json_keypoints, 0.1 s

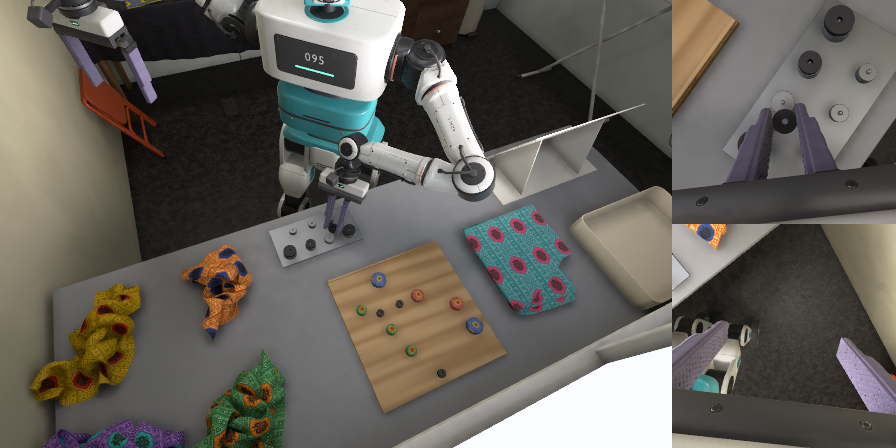R 385 -356 424, 0 0 -100, 0 -100 0, 128. L 338 130 54, 40 -3 -92, -7 -100 0, 27. Base. Camera 858 283 954, -50 -14 -85, -34 94 5
{"right": {"points": [384.9, -355.9, 544.2, 384.9, -281.9, 424.2, 384.9, -429.9, 424.2]}, "left": {"points": [289.3, 133.8, 163.7, 335.8, 106.8, 54.0, 339.2, 153.4, 53.9]}, "base": [0.0, 0.0, 0.000]}

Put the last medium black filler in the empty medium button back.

{"right": {"points": [385.0, -355.9, 544.2, 385.0, -281.9, 424.2, 384.9, -429.9, 424.2]}, "left": {"points": [308.1, 132.8, 162.7, 354.8, 108.7, 52.9, 357.8, 149.3, 52.9]}}
